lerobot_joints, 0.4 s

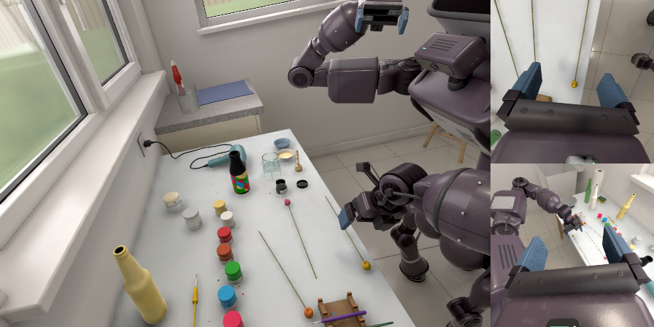R joints 126 55 -2 141 -90 89 42, 467 -69 509, 43 85 -28, 90 -40 18, 94. L joints 97 95 -57 134 87 -55 151, 630 205 116, 24 -40 -89, -96 4 -28, 94. Torso joints 55. Camera 895 695 648, -1 -85 -52, -98 12 -17
{"right_j1.pos": 125.8, "right_j2.pos": 55.3, "right_j3.pos": -2.2, "right_j4.pos": 140.8, "right_j5.pos": -89.7, "right_j6.pos": 89.4, "right_j7.pos": 42.3, "right_grip.pos": 100, "left_j1.pos": 97.0, "left_j2.pos": 94.8, "left_j3.pos": -57.3, "left_j4.pos": 133.9, "left_j5.pos": 87.0, "left_j6.pos": -55.4, "left_j7.pos": 150.8, "left_grip.pos": 100, "t1.pos": 55.3}

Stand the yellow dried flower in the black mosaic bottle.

{"right_j1.pos": 125.9, "right_j2.pos": 55.3, "right_j3.pos": -2.2, "right_j4.pos": 140.8, "right_j5.pos": -89.7, "right_j6.pos": 89.4, "right_j7.pos": 42.3, "right_grip.pos": 100, "left_j1.pos": 96.7, "left_j2.pos": 94.7, "left_j3.pos": -57.6, "left_j4.pos": 134.1, "left_j5.pos": 89.4, "left_j6.pos": -57.6, "left_j7.pos": 152.5, "left_grip.pos": 100, "t1.pos": 55.2}
